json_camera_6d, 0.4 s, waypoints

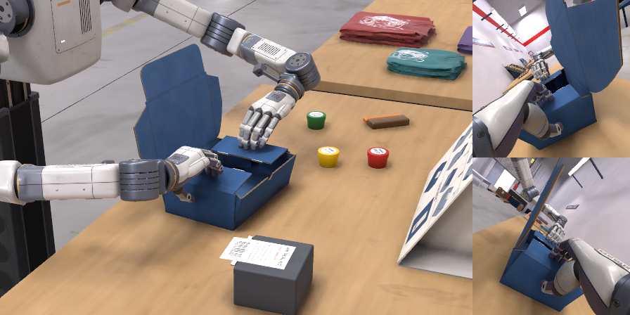R -80 54 1581, 32 53 79, 41 -83 39, 52, tips 15 14 124, 21 80 125, 3 83 126, -12 80 121, -28 82 109. L 34 -29 1759, -32 94 9, 46 7 89, 52, tips 15 -15 124, 21 -79 125, 5 -84 124, -12 -81 120, -27 -82 109. Base. Camera 1571, 0 -91 -41
{"right": {"position": [-0.080, 0.054, 1.581], "rotation": [-0.856, -0.195, 0.479, 0.407, -0.826, 0.391], "gripper": 0.052, "thumb": [0.015, 0.014, 0.124], "index": [0.021, 0.080, 0.125], "middle": [0.003, 0.083, 0.126], "ring": [-0.012, 0.080, 0.121], "little": [-0.028, 0.082, 0.109]}, "left": {"position": [0.034, -0.029, 1.759], "rotation": [-0.831, -0.325, 0.451, 0.456, 0.065, 0.888], "gripper": 0.052, "thumb": [0.015, -0.015, 0.124], "index": [0.021, -0.079, 0.125], "middle": [0.005, -0.084, 0.124], "ring": [-0.012, -0.081, 0.120], "little": [-0.027, -0.082, 0.109]}, "base": [0.000, 0.000, 0.000]}

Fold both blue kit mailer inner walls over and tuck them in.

{"right": {"position": [-0.088, 0.051, 1.557], "rotation": [-0.863, -0.203, 0.463, 0.350, -0.900, 0.259], "gripper": 0.048, "thumb": [0.015, 0.015, 0.124], "index": [0.022, 0.079, 0.125], "middle": [0.005, 0.075, 0.125], "ring": [-0.012, 0.079, 0.121], "little": [-0.028, 0.082, 0.109]}, "left": {"position": [0.032, -0.011, 1.769], "rotation": [-0.844, -0.304, 0.443, 0.440, 0.080, 0.894], "gripper": 0.037, "thumb": [0.015, -0.015, 0.124], "index": [0.021, -0.077, 0.125], "middle": [0.003, -0.069, 0.127], "ring": [-0.013, -0.078, 0.123], "little": [-0.027, -0.082, 0.109]}, "base": [0.000, 0.000, -0.001]}
